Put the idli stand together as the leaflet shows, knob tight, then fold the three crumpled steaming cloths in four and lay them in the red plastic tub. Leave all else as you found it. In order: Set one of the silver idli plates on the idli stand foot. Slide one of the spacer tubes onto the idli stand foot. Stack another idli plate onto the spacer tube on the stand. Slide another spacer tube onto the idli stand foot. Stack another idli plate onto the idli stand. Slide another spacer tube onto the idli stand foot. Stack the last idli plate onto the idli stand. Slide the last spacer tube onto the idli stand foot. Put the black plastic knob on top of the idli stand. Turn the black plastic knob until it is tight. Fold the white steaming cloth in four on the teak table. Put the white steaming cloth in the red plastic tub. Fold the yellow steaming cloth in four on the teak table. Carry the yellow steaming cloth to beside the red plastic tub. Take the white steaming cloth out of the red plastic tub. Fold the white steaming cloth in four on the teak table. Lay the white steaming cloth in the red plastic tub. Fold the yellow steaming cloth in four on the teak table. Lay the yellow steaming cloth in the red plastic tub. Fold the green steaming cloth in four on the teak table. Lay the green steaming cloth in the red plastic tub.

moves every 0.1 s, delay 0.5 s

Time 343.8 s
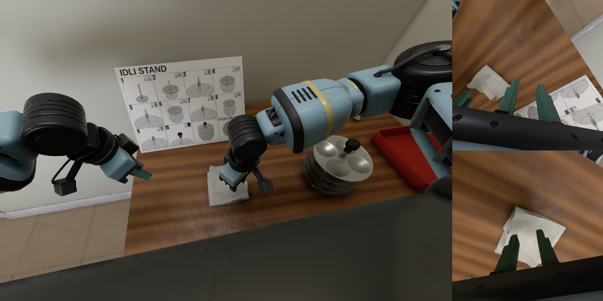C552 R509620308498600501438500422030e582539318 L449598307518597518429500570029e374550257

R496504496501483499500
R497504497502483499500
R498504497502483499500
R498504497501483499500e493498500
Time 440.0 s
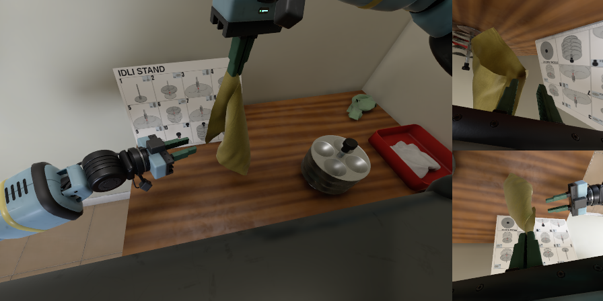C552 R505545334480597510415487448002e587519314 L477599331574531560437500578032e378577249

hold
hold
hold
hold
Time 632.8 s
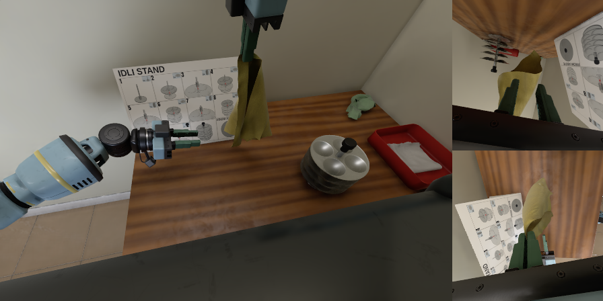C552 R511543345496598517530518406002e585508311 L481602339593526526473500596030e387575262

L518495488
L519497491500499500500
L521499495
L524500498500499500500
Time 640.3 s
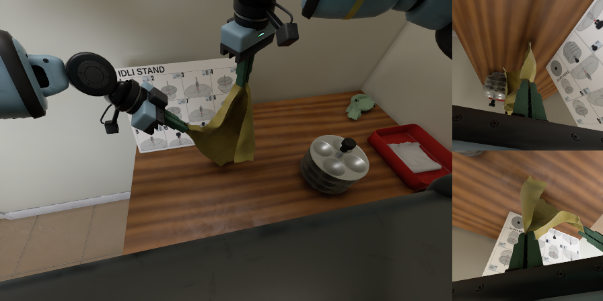C552 R510560346495600508429502429002e585514313 L473583333557581514476500597002e390515272

R499510500497514503500 L486488501498501510500
R499510500497514503500 L487488502498501510500
R499510500498513503500 L488490502498500510500
R499507501498511503500e504501499 L489492502498500508500e511487500
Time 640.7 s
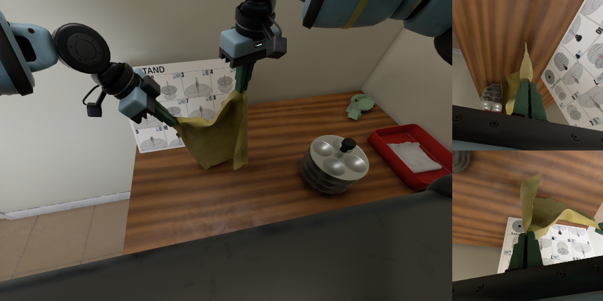C552 R510564346491599506415495447002e587516314 L466579333543590510478499597002e394508271

R500506500498509502500 L491493501498501506500e509490500
R500504500499506502500 L494494501499501505500e505495500
R500502500500503501500 L497497500
hold
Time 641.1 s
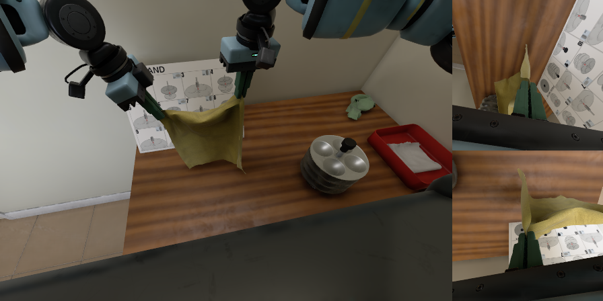C552 R509568346488599504406490466002e588519314 L460574334529595506479500598002e397503272

L500500500
hold
hold
hold
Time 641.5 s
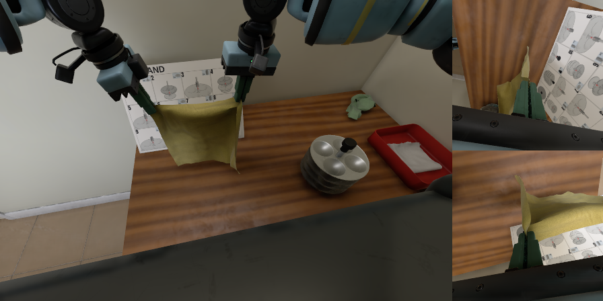C552 R509571346485599504403486478002e589519314 L456571335520598504480500598002e400500271

hold
hold
hold
hold
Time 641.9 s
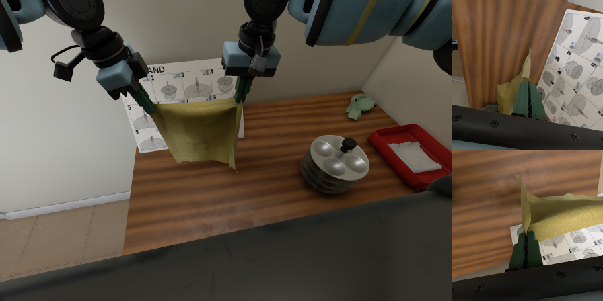C552 R509571346485599504403486478002e589519314 L456571335520598504480500598002e400500271

R500501500500497500500 L500501500
R500501500501493500500
R500501500501490500500 L500501500
R500501500501488500500 L500501500
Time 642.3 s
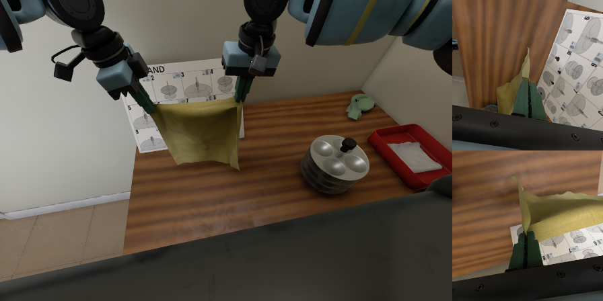C552 R509571346485599504403486478002e589519314 L456571335520598504480500598002e400500271

R500502500501487500500 L499502500
R500502500501486500500 L499502500
R500502500501485500500 L500502500
R500502500501485500500 L500502500
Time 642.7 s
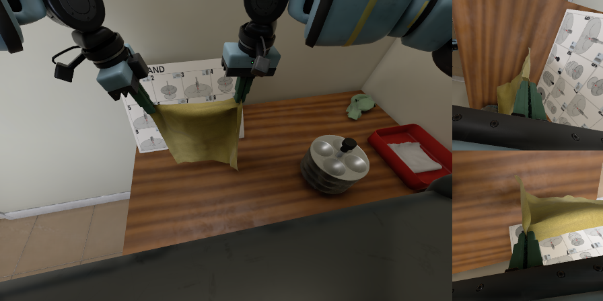C552 R509571346485599504406486469002e590520314 L456571335520598504480500598002e400500271

R500502500502486500500e500500500
R500501500502486500500 L499502500
R500501500501485500500
R501502500501486500500 L500502500
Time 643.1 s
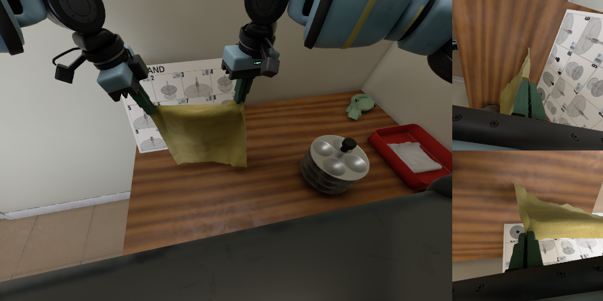C552 R509572346484599502415487450002e590521314 L456572335520598504480500598002e400500272

R500502500501486501500 L500502500
R500502500501485500500
R501502500502486500500 L499502500
R500501500502486500500
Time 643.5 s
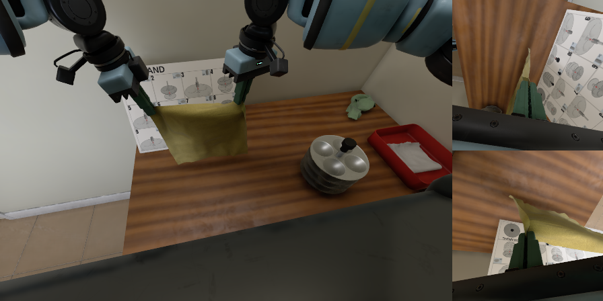C552 R509573346484599500428488431002e589522315 L456573335520598504480500598002e400501272

R500501500501487500500 L500502500
R500501500501489500500 L500501500
R501501500501491500500e499498500
R500501500500494500500
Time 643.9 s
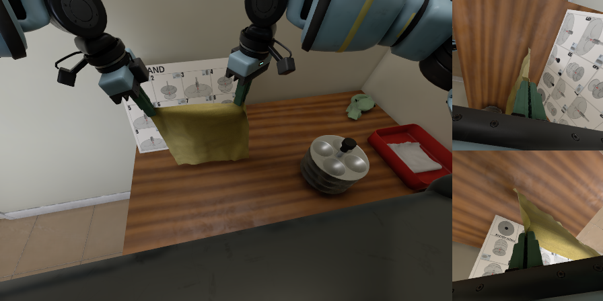C552 R509573346483599498445489417002e590524315 L456573335520598504480500598002e400501272

R500500500500497500500
L500501500
hold
hold
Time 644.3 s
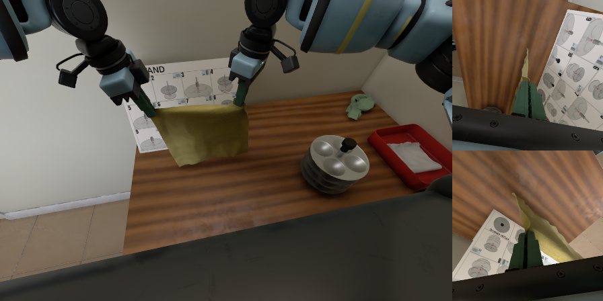C552 R510574346483599497460490409002e589525315 L456574335520598504480500598002e399502272

hold
hold
hold
hold
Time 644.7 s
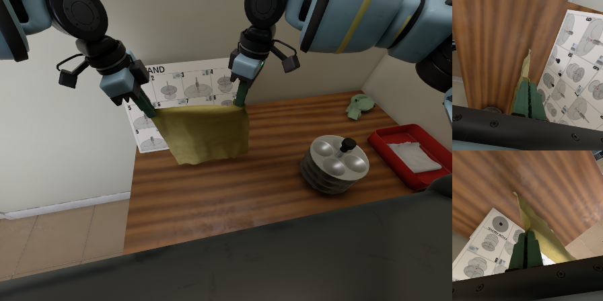C552 R510574346484599496463490408002e589525315 L456574335520598504480500598002e399502272

hold
hold
hold
hold
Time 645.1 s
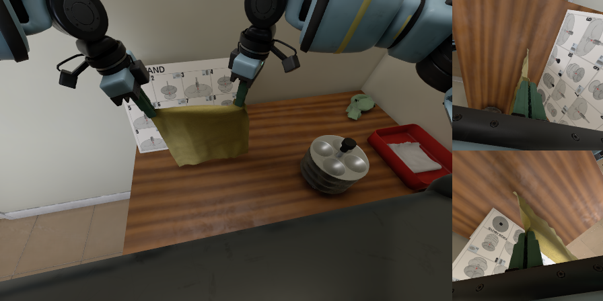C552 R510574346484599496463490408002e589525315 L456574335520598504480500598002e399502272

hold
hold
hold
hold
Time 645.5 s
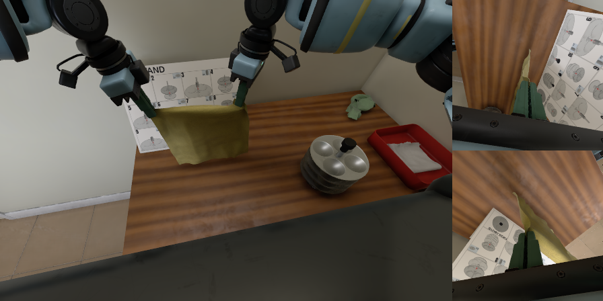C552 R510574346484599496463490408002e589525315 L456574335520598504480500598002e399502272

hold
R500506498500500501500 L499505498
R501511496500500503500 L500511495
R502515493499500503500 L501516493499499500500
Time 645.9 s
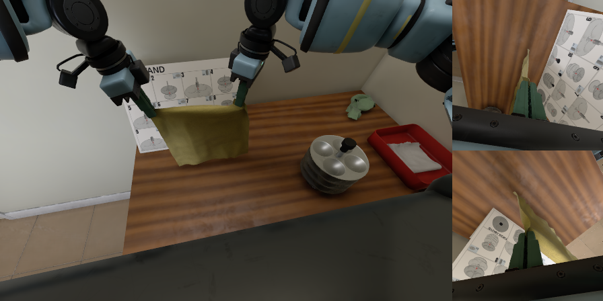C552 R510574346484599496463490408002e589525315 L456574335520598504480500598002e399502272

R502517491499500502500 L501517491e499501500
R503519488499500501500 L502518488
R503519485499501500500 L503518485
R503518484498502500500 L503518483e492507498
R503516484498502500500 L503516483e489511498
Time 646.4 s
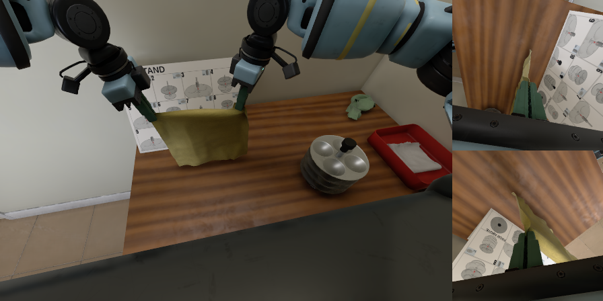C552 R510578344480598496463489408002e592528315 L456578333520598504479500598002e399503272

R504516482499503499500 L503516483
R503514482499503499500 L504514483
R504515481498503500500e507503497 L504516480
R504515481498503500500 L504514480e494505498
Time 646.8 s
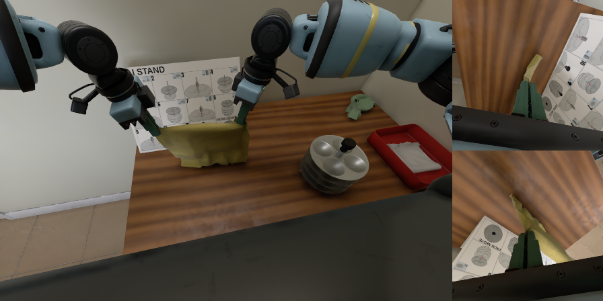C552 R511586338479598494462487409002e595532314 L457586327520598504479500598002e397504272

R504514480498503500500 L504513481e493509499
R504514480498504500500 L504514481e494507499
R504512481499504499500 L504512480e496505499
R504512480498505499500 L504513479e495509500
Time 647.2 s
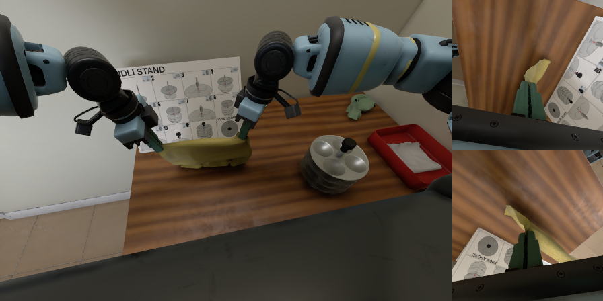C552 R513593330480598493458485411002e599534313 L459593319520598504479500598002e394507271

R504511480498505499500 L504512480e493511500
R504512479498505499500 L504511480
R504512479498506500500 L504511479
R504510479498506500500 L505511479
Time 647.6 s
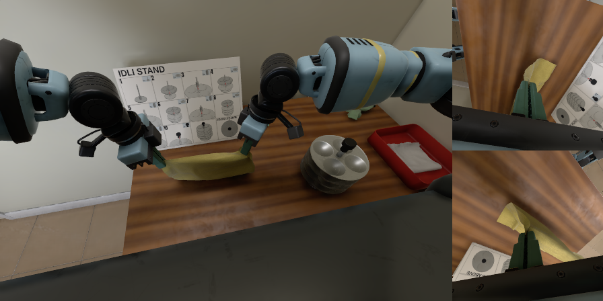C552 R515599321480598492453484414002e602536312 L460599310520598504479500598002e391509270

R505510479498506499500 L505511478e497509501
R504510479498507499500 L504510479e495515501
R503509481498507499500 L503508481
R503507484498506500500 L503507484
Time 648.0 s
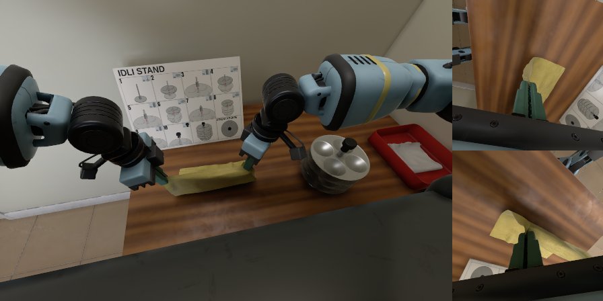C552 R517604312480598491445482418002e604538310 L462603300520598504479500598002e390512270

R503505487499505500500 L503505487
R503504490499504499500 L503504490
R501502495 L501502495
hold
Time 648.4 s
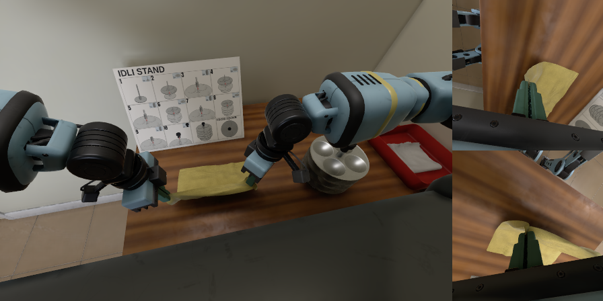C552 R519608303481598491437480425002e606541310 L464608291520598504479500598002e388517270

R500500500
hold
hold
R500500505500503501500 L500500506498501500500
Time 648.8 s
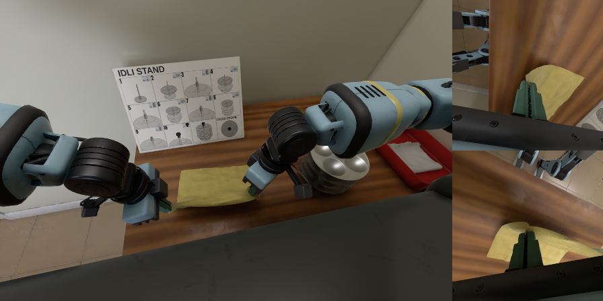C552 R519610299481598491432480429002e606542309 L465609287520598504479500598002e388517271

R501500510499505501500 L500501512496502499500
R501501514497507500500e502497499 L501502517495502498500
R501502516497509500500 L501502519495502498500
R501503518497510501500 L500503520494502498500
R501504517497510501500 L500504521493502498500
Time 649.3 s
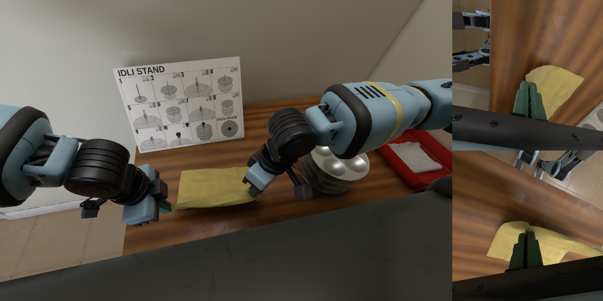C552 R519610300480598491431479430002e607542309 L465610288520598503479502598002e389518271

R501505518497510501500 L501505521493502498500
R501506518497510500500 L500506520493502499500e510510510
R501508517497510500500 L500509520494501499500
R501511517497509501500 L500511520494501499500
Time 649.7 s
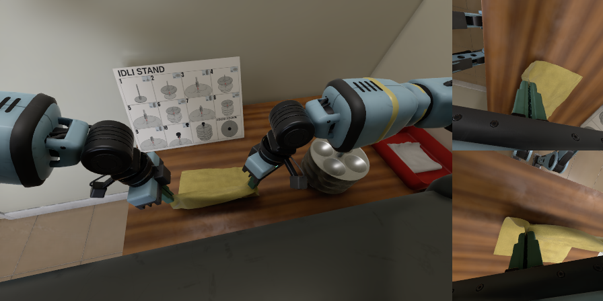C552 R520611306478597489423476441002e608542308 L465611296523597494483510598002e389521273

R501514516497509501500 L500514519494502499500
R501514516497509500500 L500514519494502498500
R501514515497508500500 L500515517494501498500
R500514515497508501500 L500514517495501499500
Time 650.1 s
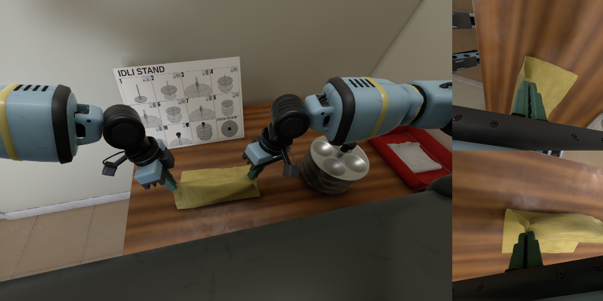C552 R520614314476596488415473454002e608544308 L465614305525595483485521597002e393527277

R500516515497508501500 L500515517495502499500
R501516514497508500500 L500516516495502499500
R501517513497507500500e494506503 L500517515495501499500e520517510
R501517512498507500500 L500517514495501500500
